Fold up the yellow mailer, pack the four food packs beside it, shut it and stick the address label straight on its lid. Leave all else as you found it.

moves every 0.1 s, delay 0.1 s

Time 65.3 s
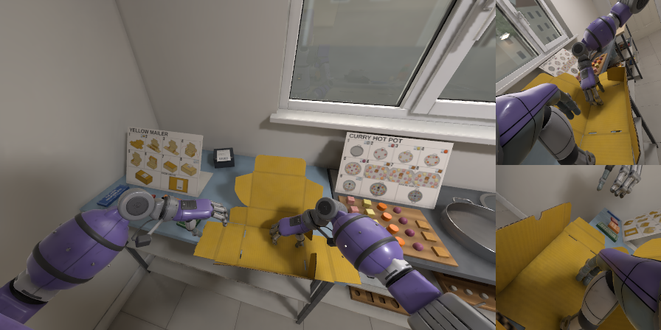C537 R535649329499600500401499516064t517506624i521585626m504585625r488586622e579588260 L472615323524597509410526466066t515493624i521413625m504412625r488412622e397586253

Rm501500500
Rt496504500 L501500502
Rt498504500i500498500m500499500 L501501503
Rt498509500i500496500m500498500
Ri500495500
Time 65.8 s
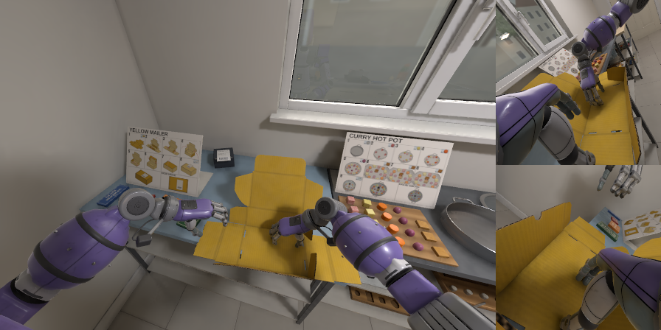C537 R535649329499600500401499517064t517506624i521585625m504585625r488586622e579588260 L472615324524597509410526466066t515493624i521413625m504412625r488412622e397586254

Rt499508500i500496500
Rt498507500
Rt498506500i500497500m500499500 Li500499500
Lt519490501i501489499m500495501r500499500
Lt546466493i502471493m500476501r499489499
Lt554441476i504459483m500452491r497468494
Lt534427459i504461477m500448481r496459487
Lt495431455i503476483m500461478r496459478
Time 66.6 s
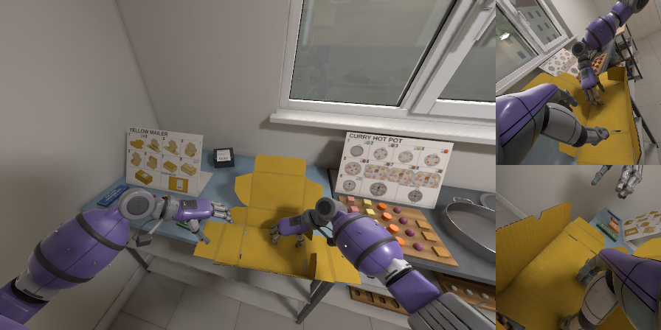C537 R535649329499600500401499517063t517506624i521585625m504585625r488586622e579588260 L472615324524597509410526466063t560464618i523385619m504387626r487398621e397587254

Lt482457471i502488490r497475482
Lt484482489i501494494m500494494
Lt495499502i501501501m500511509r500499499
Lt496509511i502511510m500555523r501527518
Lt490515516i502525519m501599499r505582514
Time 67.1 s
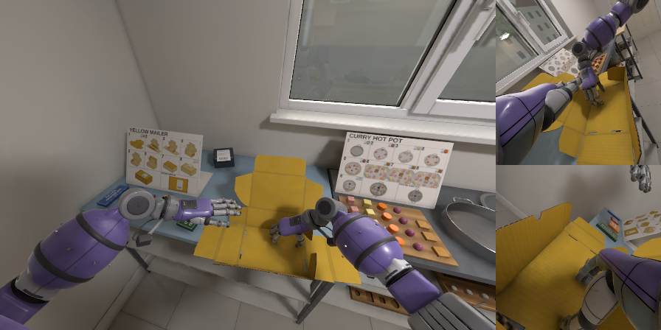C537 R535649329499600500401499517063t517506624i521585625m504585625r488586622e579588260 L472615324524597509410526466028t558398576i527359600m504351606r482357599e397587254

Lt480520515i502522516m501594455r507601473
Lt480514509m501554442r506571443
Lt486509503i500509505r503526450
Li500507503
Lt497503501m500500493r500500494
